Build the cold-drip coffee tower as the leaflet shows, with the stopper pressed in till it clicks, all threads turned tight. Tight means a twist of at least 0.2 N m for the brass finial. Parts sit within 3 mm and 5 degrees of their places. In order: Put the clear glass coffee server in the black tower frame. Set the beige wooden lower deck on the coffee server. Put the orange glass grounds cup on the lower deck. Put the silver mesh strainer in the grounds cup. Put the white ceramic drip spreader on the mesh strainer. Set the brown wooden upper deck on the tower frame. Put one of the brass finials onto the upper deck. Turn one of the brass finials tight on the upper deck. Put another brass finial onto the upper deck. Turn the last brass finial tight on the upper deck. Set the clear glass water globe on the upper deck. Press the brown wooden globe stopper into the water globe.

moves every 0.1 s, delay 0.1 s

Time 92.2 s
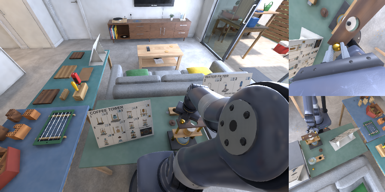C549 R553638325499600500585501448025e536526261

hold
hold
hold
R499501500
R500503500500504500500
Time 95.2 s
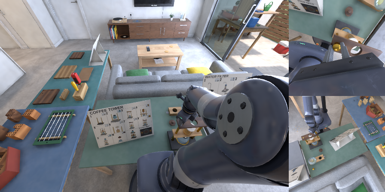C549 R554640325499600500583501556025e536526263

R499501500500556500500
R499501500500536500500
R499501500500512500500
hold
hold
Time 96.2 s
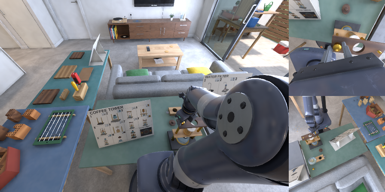C549 R553640324499600500580501560034e536526263

R500499501500441500500
R500500500500441500500
R501500500500441500500
R501500500500440501500
R500500500499440501500
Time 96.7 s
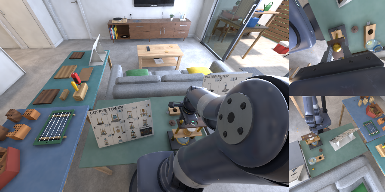C549 R554640325500600500481500598034e536526263

R500500500499440500500
R500500501500441500500
R500500501500441500500
R500500500500441500500
R500500500500441500500
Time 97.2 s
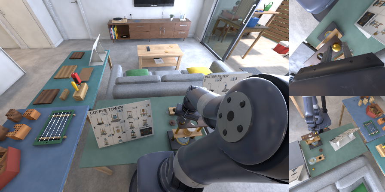C549 R553640325500600500403500525034e536526264

R500500500500440500500
R500500500500440500500
R500500499500441500500
R500500499499441500500
R500499500499441500500
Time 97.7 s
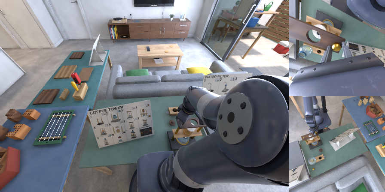C549 R553640325500600500435500424034e536526263

R500499500500440500500
R501500499500441501500
R501500499500440500500
R500500500500441500500
R500500500500441500500
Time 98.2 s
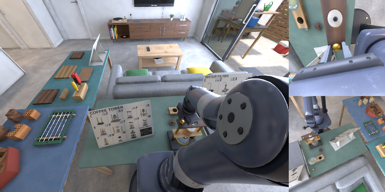C549 R553640325500600500540500408034e536526263

R501500500500444500500
R501500500500466500500
R500500500500487500500
hold
hold
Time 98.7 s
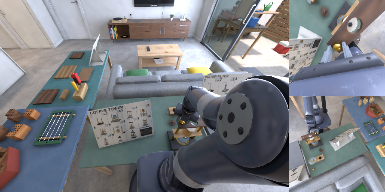C549 R553640325500600500588500452034e536526263

R501500500500525500466
R501500500500550500500
R500500500500560500500
R499500501500560500500
R499499501500559500500
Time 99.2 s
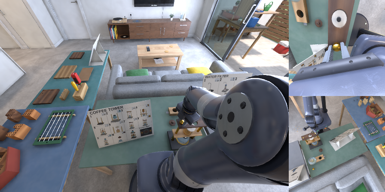C549 R553640325500600500536500407026e536526263

R499499501501560500500
R499499501501559500500
R499499501500560500500
R500499501500559500500
R500499500501558500500
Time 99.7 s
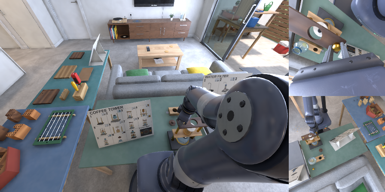C549 R553640325500600499431499427026e536526264

R500499500501560500500
R500499500500561500500
R500499500500559500500
R500499500500560500500
R500499500500559499500
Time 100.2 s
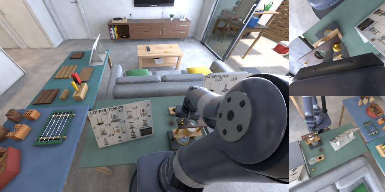C549 R554641325499600500404499530026e536526264

R500499500500560499500
R499499500500561500500
R499499500500560500500
R499499500500559500500
R499499500500559500500
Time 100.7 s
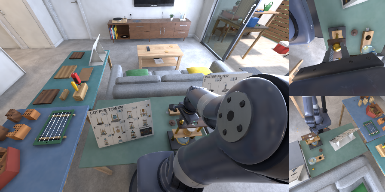C549 R554641325499600500485500599026e536526264

R499499500500560500500
R499499500500560500500
R499499500500559500500
R499499500500559500500
R499499500500559500500
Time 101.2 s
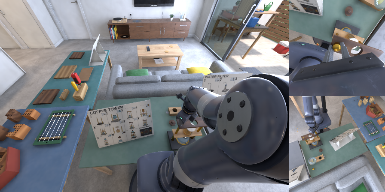C549 R554641324499600500583501556026e536526264

R499499500500556500500
R499499500500534500500
R499499500500513500500
hold
hold
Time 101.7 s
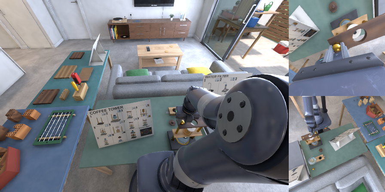C549 R553641324499600500600501494026e536526263

R499499500500475500510
R499499500500450500508
R500499500500441500500
R501499500500440500500
R501499501500440500500
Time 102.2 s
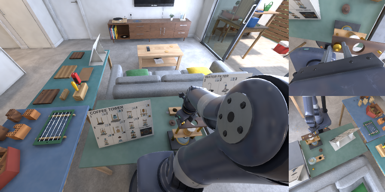C549 R553640324499600500580501560034e536526263

R500500501500441500500
R500500500500440500500
R500500500500440500500
R501500500500441500500
R501500500499441500500
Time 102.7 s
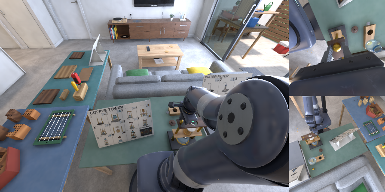C549 R553640325500600500481500598034e536526263

R500500500499440500500
R500500500500441501500
R500500500500442501500
R500500500500440500500
R500500500500440500500
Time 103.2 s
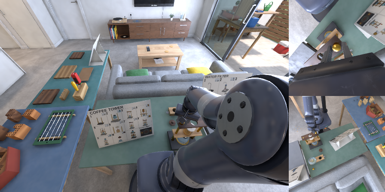C549 R553640325499600500403499525034e536526263

R500499500500441500500
R500499500500441500500
R500500500500440500500
R500500500500441500500
R500500500500440500500
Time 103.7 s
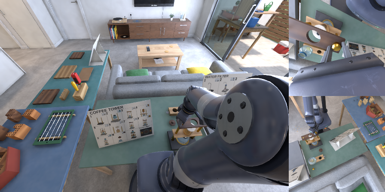C549 R553640325499600500435499424034e536526263

R500500500500440500500
R500500499500441500500
R501500499500440500500
R501500500500440500500
R501500500500440500500
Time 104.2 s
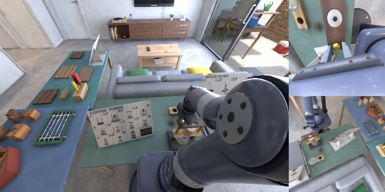C549 R553640325499600500541500409034e536526263

R500500500500445500500
R500499500500466500500
hold
R501500500500498500500
hold
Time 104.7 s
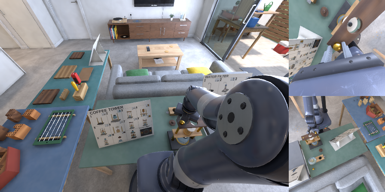C549 R553640325500600500587500451034e536526263

hold
R500500500500525500466
R500500500500550500500
R500500500500559500500
R499499501501560500500
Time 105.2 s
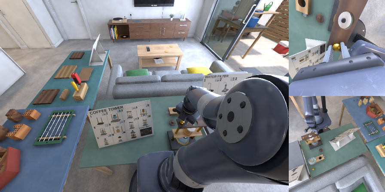C549 R553640325499600499556500417026e536526263

R499499501500559500500
R500499501500559500500
R500499501500561500500
R500499500500561500500
R500499500500559500500
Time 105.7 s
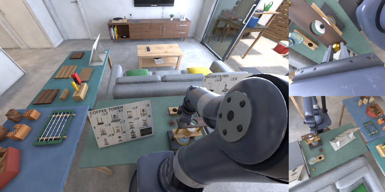C549 R553640325499600499449499414025e536526264

R500499500500559500500
R500499500500559499500
R500499500500559499500
R500499500500559500500
R500499500501559500500
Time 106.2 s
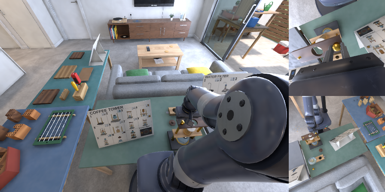C549 R554641325499600499400499508025e536526264

R500499500500560499500
R499499500500559500500
R499499500500560500500
R499499500500560500500
R499499500500560500500
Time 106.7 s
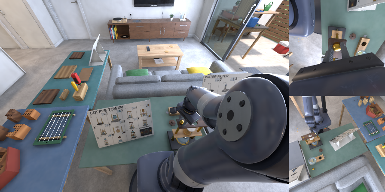C549 R554641325499600500464500593025e536526264

R499499500500560500500
R499499500500561500500
R499499500500559500500
R499499500501560500500
R499499500501560499500
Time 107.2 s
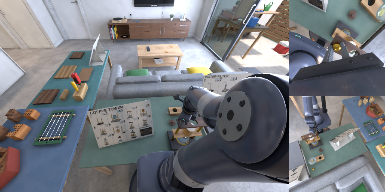C549 R554641324499600499568501573025e536526264

R499499500500560499500
R499499500500555500500
R499499500500535500500
R499499500500512500500
hold
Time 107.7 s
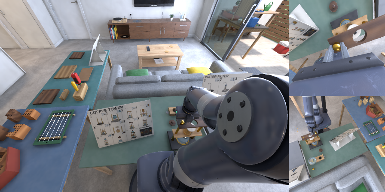C549 R554641324499600499600501495025e536526264

R499499500500500500500
hold
R499499500500496500510
R499499500500475500509
R500499500500452500500
R501499501500442500500
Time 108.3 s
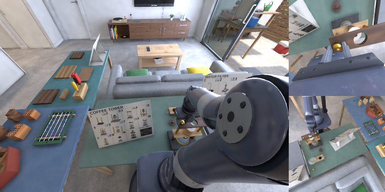C549 R553640324499600499598501520034e536526263

R501499501500441500500
R500500500500441501500
R500500500500441501500
R501500500500440500500
R501500500500440500500
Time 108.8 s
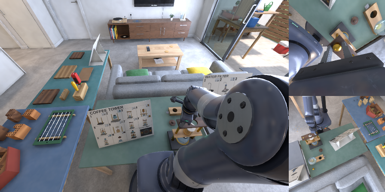C549 R553640325499600500525500597034e536526263

R500500500500441500500
R500500500500440500500
R500500500500440500500
R500500500499440500500
R500500500499440500500
